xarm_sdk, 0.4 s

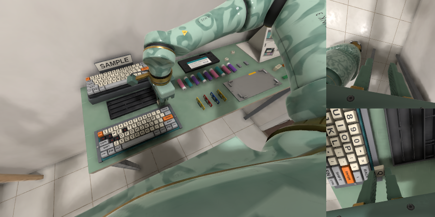R 417 -123 59, 1 0 -100, 100 4 1, 17. L 340 452 121, 0 0 -100, 100 1 0, 30. Base. Head -24 60. Camera 177 -27 441, 46 -20 -87, -40 -92 0
right.set_servo_cartesian([417.2, -122.7, 58.9, 179.4, 0.1, 92.1])
right.set_gripper_position(132)
left.set_servo_cartesian([340.0, 451.9, 121.0, 180.0, 0.0, 90.8])
left.set_gripper_position(232)
base.move(0.0, 0.0, 0.0)
head.move(-23.7, 60.1)

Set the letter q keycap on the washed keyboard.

right.set_servo_cartesian([369.6, -18.9, 58.3, 180.1, -0.1, 91.3])
right.set_gripper_position(102)
left.set_servo_cartesian([340.1, 452.4, 120.6, 180.0, 0.1, 90.8])
base.move(0.0, 0.2, 0.0)
